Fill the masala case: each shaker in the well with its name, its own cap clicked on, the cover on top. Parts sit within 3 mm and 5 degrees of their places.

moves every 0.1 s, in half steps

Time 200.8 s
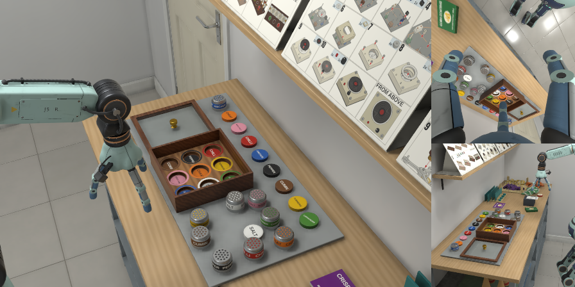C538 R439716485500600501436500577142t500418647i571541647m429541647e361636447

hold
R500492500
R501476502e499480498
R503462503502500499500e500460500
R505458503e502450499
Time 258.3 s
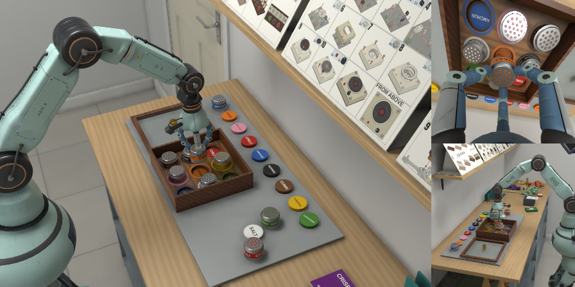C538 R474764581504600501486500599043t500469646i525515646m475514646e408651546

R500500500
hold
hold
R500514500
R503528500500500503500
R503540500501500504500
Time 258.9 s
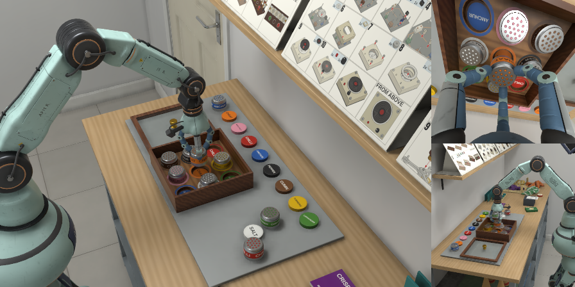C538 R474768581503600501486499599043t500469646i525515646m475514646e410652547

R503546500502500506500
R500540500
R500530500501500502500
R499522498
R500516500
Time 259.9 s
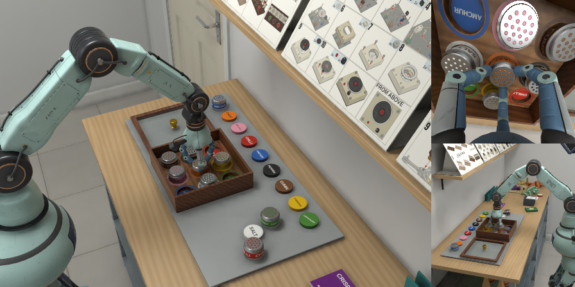C538 R475780581501600502486498599043t500469646i525515646m475514646e416659549

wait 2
Rt500508497i491495497m510494496
R500502500t500501500i499500500m501500500
R500500500t500498500i502501500m498501500
R500496500t500496500i503502500m497502500
R502478499t500494500i505503500m494503500
R505458493i505503500m494503500
R521450476500504500500t500498500i504502500m496502500
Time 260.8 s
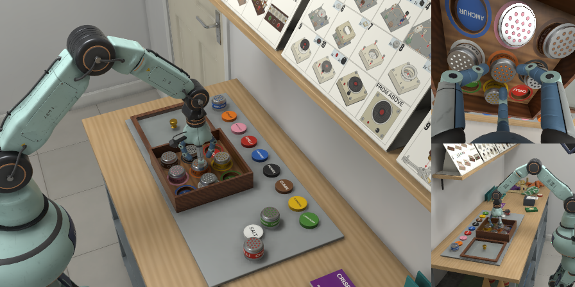C538 R475777581501600502486498599054t500463646i529518646m470517646e414657548

R541452456498510501500
R557468440500514503500
R567486431498518501500
R570498428500520500500
R569500427500522500500
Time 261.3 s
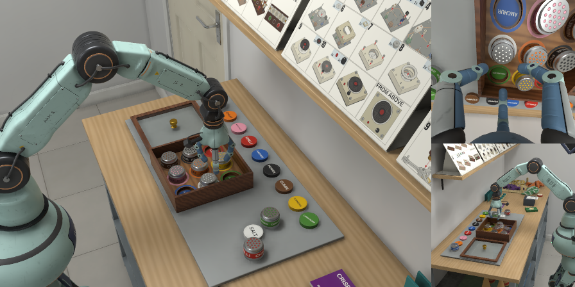C538 R490768565500600502500498600059t500462646i532519646m468518646e420659540

R569500427498524501500
R572500427498524501500
R570502428499524498500
R569502427499524498500
R569502427500522500500
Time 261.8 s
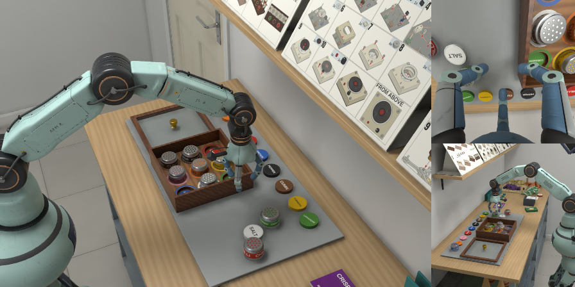C538 R509768544499600502522499598059t500462646i532519646m468518646e431670531

R570502428500520500500
R566506432499518498500
R559510440499514498500
R544516453499510498500
R528522471
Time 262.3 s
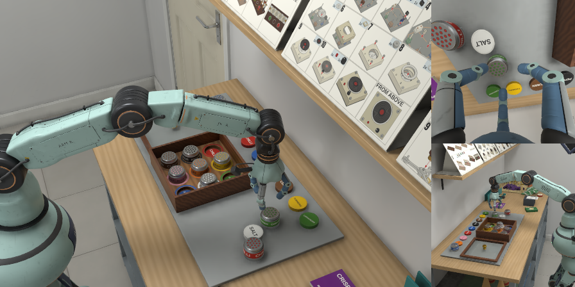C538 R524770528499600502536499593059t500462646i532519646m468518646e441689522

R512514487
R505504496
hold
hold
hold
R500520500t500502500i498498500m503499500
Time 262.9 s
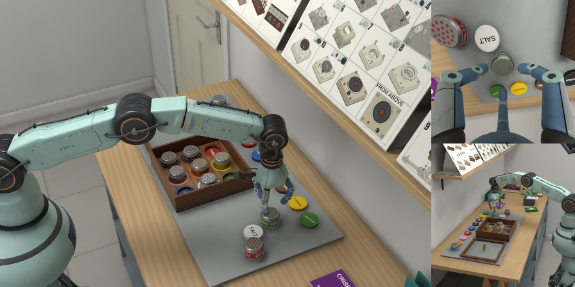C538 R527772525500600501537499593059t500462646i532519646m468518646e442692521

R502540499t500507499i491495498m509495498
R502544499t500503499i496498499m504498499
R500534500500500497500t500499501i502501501m498501501
R500522500
R500510500m496502501
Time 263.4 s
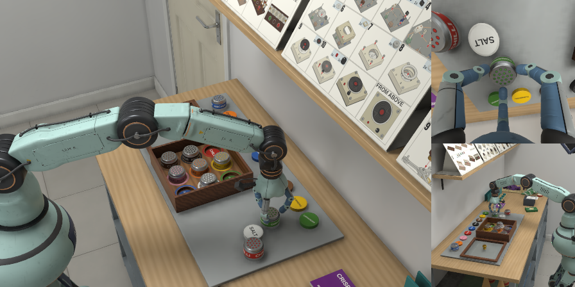C538 R527781525501600501537498593052t500465646i529517646m471517646e443695521

Rt500499500
hold
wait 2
R500502500t500506500i495497500m505498500
hold
R500502500t500506500m505497500
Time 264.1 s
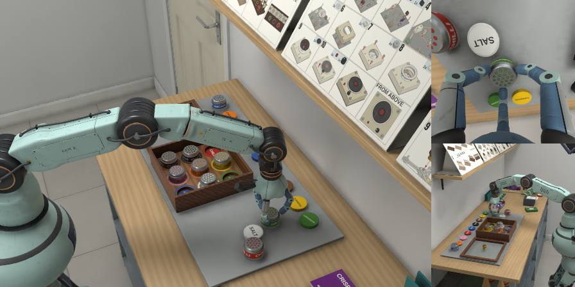C538 R527782525501600501537498593049t500468647i528516647m472517647e443695521

Rt500501500i495497500m504497500
Ri499500500m501499500
Rt500507497i492496497m507496497
hold
Rt500508498i492495497m508496497
Ri492494497m509495497
Rt500508498i490494497m510494497
Rt500509497i489493496m511493496
hold
R500498500t500511496i487492495m513492495
R500480500t500512497i486491495m514492495
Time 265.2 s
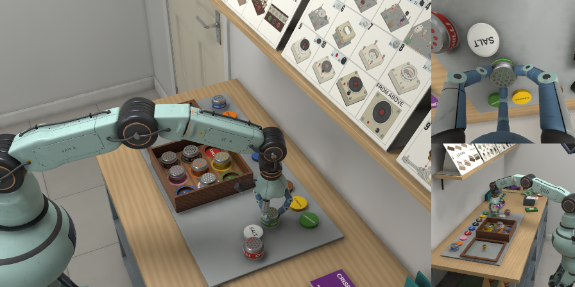C538 R527782525501600502537498593044t500470646i526515646m474515646e443695521

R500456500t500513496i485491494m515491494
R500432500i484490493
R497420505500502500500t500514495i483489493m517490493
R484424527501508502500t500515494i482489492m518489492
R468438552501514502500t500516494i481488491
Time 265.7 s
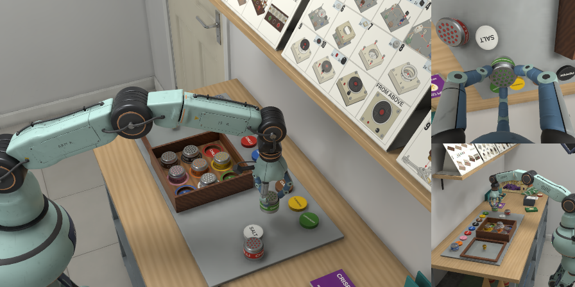C538 R526765527501600502539498592043t500471646i526515646m475515646e440686522

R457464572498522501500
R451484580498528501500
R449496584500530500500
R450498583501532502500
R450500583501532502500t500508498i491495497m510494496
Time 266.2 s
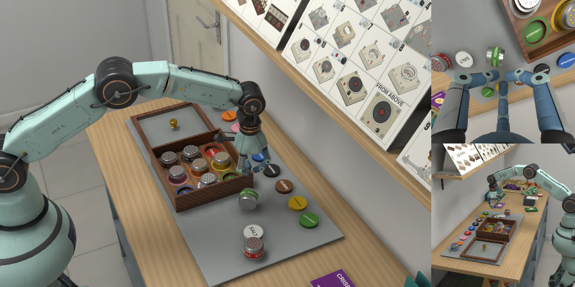C538 R513760549501600501562498579008t500485641i509505639m490506639e431671533

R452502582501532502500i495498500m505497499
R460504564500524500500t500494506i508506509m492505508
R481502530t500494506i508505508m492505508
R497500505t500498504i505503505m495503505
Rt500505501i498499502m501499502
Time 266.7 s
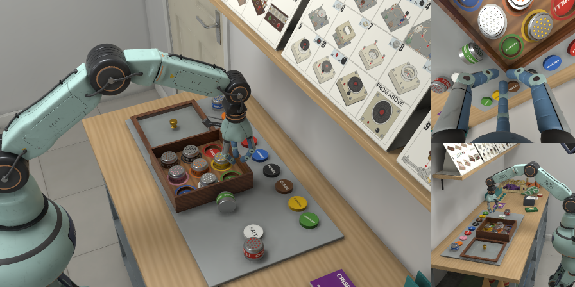C538 R505761562501600501574498567016t500483646i513508646m486508646e426666539

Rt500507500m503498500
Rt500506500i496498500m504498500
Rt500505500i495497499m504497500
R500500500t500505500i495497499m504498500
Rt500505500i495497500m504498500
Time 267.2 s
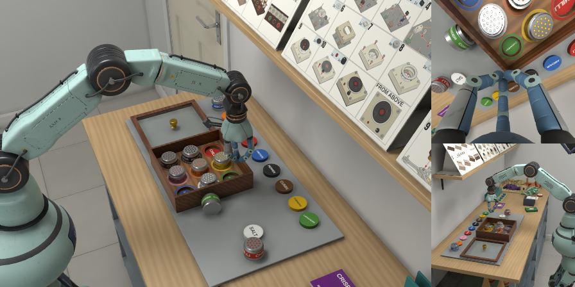C538 R505761562501600501574498568003t500492647i508505647m490505647e426666539

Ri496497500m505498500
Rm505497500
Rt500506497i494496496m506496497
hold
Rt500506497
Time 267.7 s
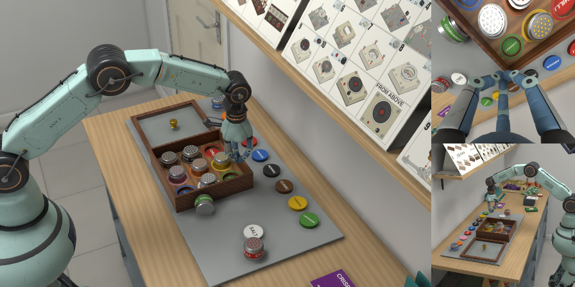C538 R505761562501600502574498568000t500493648i507504648m493504648e426666539

Ri493496497
hold
Rt500495499i504502500m496502500
hold
Rt500490503i504502500
Rt500486505i502501500m499500500
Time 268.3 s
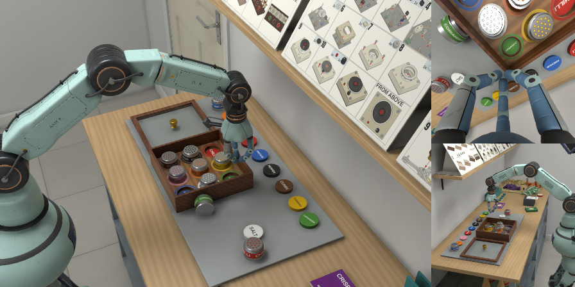C538 R505761562501600502574498568005t500489647i509506647m490506647e426666539

Rt500486504
Rt500486503i500500499
Rt500485502
Rt500485502
Rt500485501
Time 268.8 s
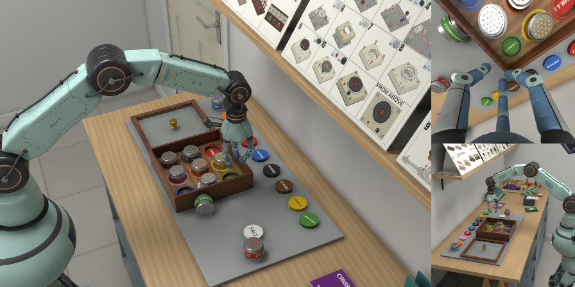C538 R505761562501600502574498568023t500464653i510506646m490506647e426666539

Rt500486500
Rt500487499
Rt500488498
Rt500488498
R496502495500502500500t500488498
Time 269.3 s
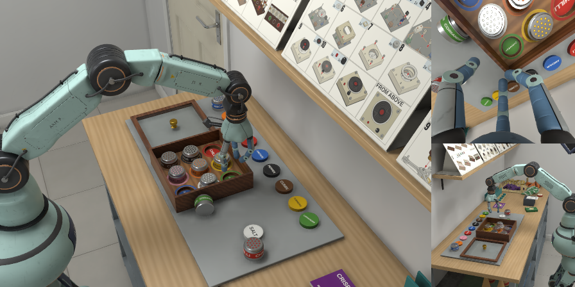C538 R505761562501600502574498568037t500443652i510506646m490506647e426666539

R484504482500510497500t500488497
R472506468500518497500t500489497
R465508459500526497500t500490496
R463508458502530496500t500491497
R465508459502532496500
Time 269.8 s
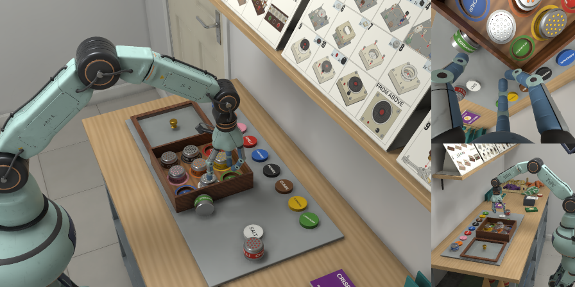C538 R498762554504600502585495553049t500426647i510506646m490506647e421658534

R467508462503532497500
R468510464503532497500
R468514464502532496500
R467520462502532496500
R468526464503530497500
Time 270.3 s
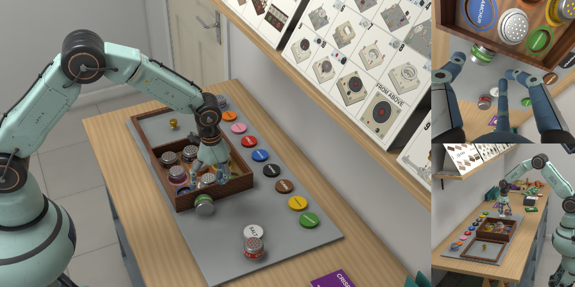C538 R489766543509600502597491524051t500423646i510506646m490506647e415651529

R478532474503520497500
R488530486502512499500
R495516494
hold
R499500498
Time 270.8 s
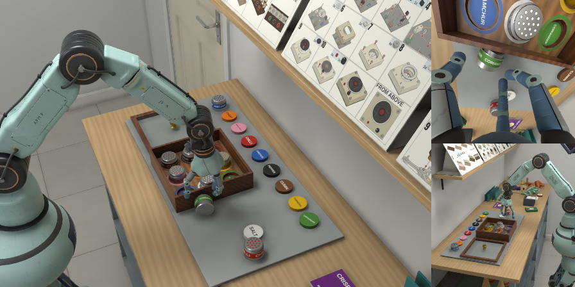C538 R486772539510599503599490513051t500423646i510506646m490506647e415651528

hold
hold
R503516500
R506532500
R506542500497500500500
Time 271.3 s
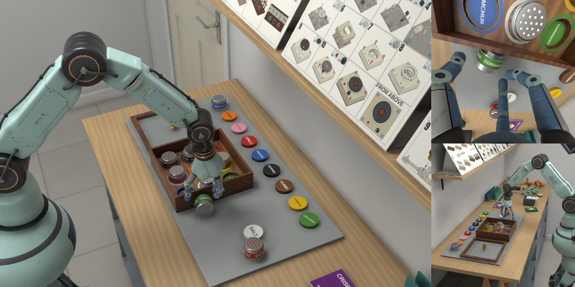C538 R486775539510599503599490513051t500423646i510506646m490506647e417653528

R504546499
R500538500
R500528500500498500500
R497518500
R496512498
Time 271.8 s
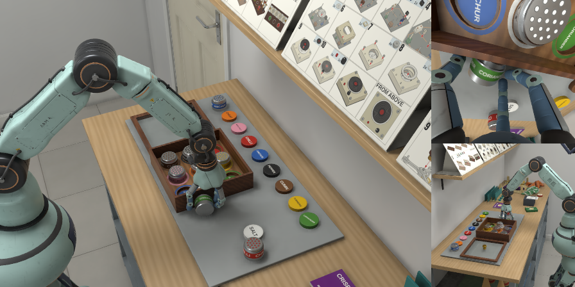C538 R487784539510600502598490514051t500423646i510506646m490506647e421658529

R497506500
hold
hold
hold
Rt500509501
hold
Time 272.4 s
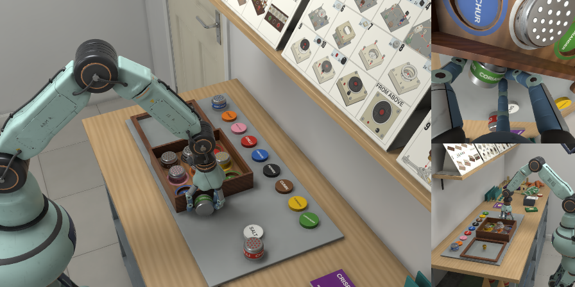C538 R486785539510600502598490514048t500428647i510506646m490506647e422658529

Rt500509501
Rt500508500
Rt500508499
Rt500508499
Rt500510499m500500499
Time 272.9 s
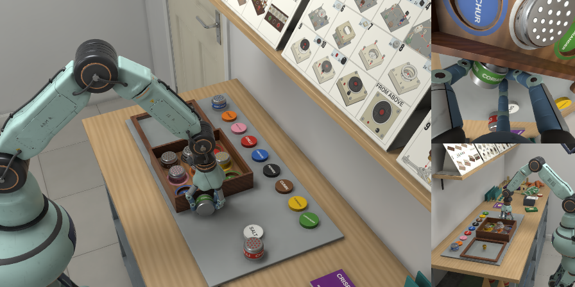C538 R486785539510600502598490514041t500438646i510507647m490507647e422658529

Rt500512499i500498500
Rt500513499i500496500m499498498
Rt500513500i500493500m499495498
Rt500511502i499491499m500491498
Rt500509502i498490497m502490498
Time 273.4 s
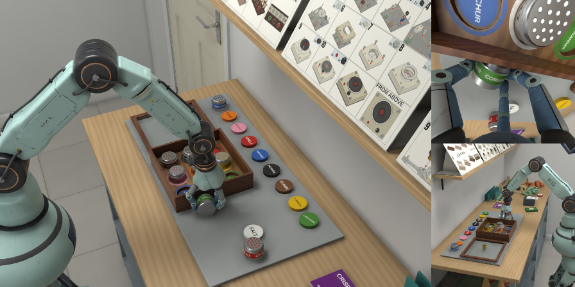C538 R486785539510600502598490514041t500441647i510508648m489508647e422658529

R499500498502500499500
R499496493511500501500
R501490489520500504500
R502488487528500505500
R502490487534500505500
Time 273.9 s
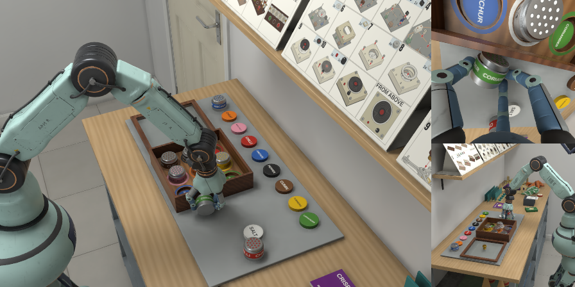C538 R486783537508599515599490513040t500439647i510506647m489506647e422657524

R502492487535500507500
R504496489535500507500
R504500489535500504500
R504500489535500504500
R502502487535500507500
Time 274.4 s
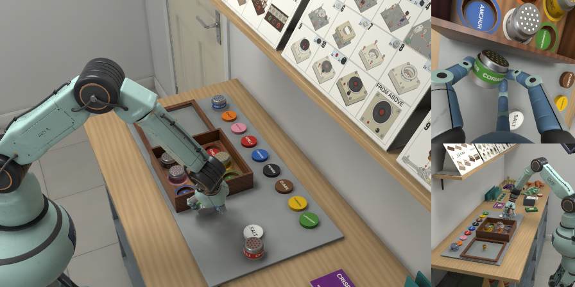C538 R487782535503588548599491509040t500439647i510506647m489506647e426662513

R504502489535500507500
R504504489535500507500
R504506489535500507500
R504506489534500505500
R502504487534500505500
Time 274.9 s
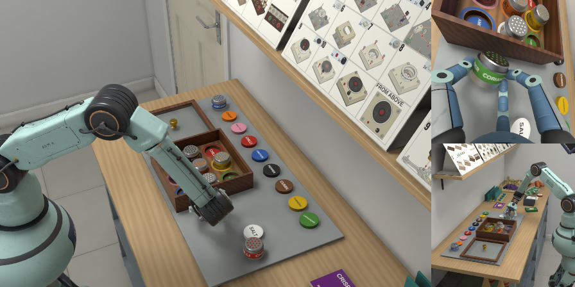C538 R488783533499570571600494507040t500439647i510506647m489506647e433673503

R502504487535500507500
R505506488535500507500
R505508488533500508500
R504508486532500506500
R502504490521500503500
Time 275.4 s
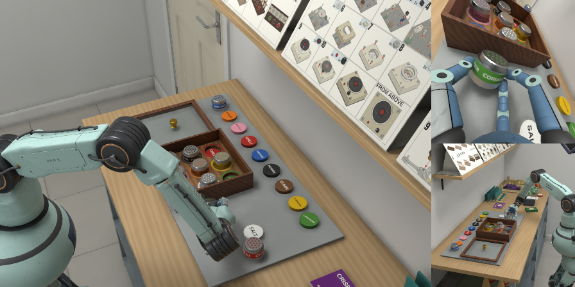C538 R489784530495543590600499507040t500439647i510506647m489506647e438689493

hold
R498500501
hold
hold
hold
R500508500
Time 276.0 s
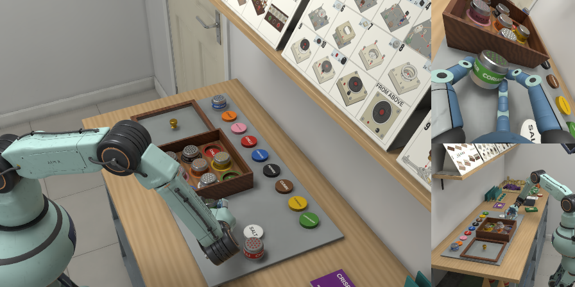C538 R489784529495542591600498507040t500439647i510506647m489506647e438691492

R500514500
R500514500
R500510500
hold
hold
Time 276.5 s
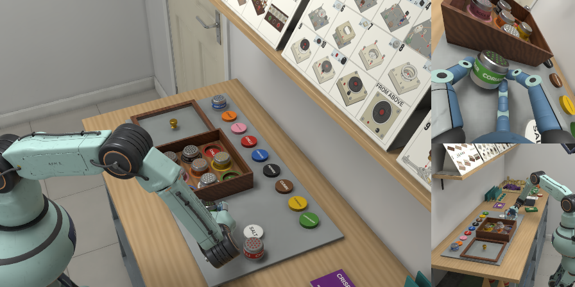C538 R489787529495542591600498507040t500439647i510506647m489506647e439693492

hold
Rt500492499i501499499m501499500
Rt500489498
Rt500487498i501499499m502499500
Rt500493499m501500500
Rt500498501i500500501
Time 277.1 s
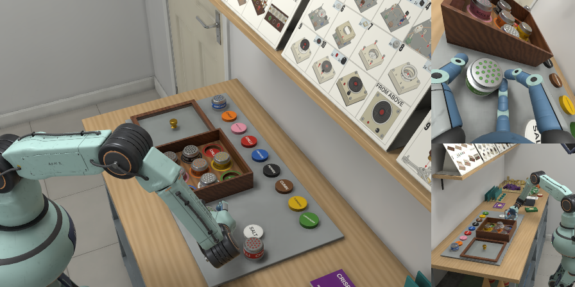C538 R489787529495542591600498507048t500426645i511505646m491505647e439693492

Rt500503501i500501501m499501500
Rt500504501
hold
hold
R503484500496500498500t500501500
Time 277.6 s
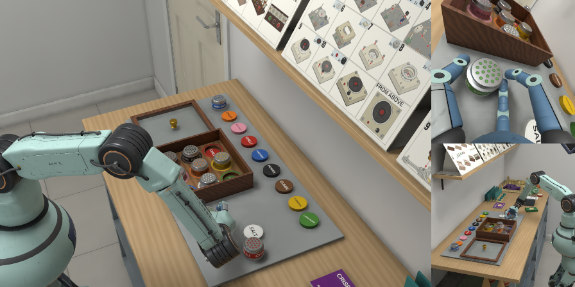C538 R489787529495542591600498507047t500430647i511506647m490506647e439693492

R504466502490500498500
R501464502478498496500
R501474502471496494500
R500484500479498494500
hold
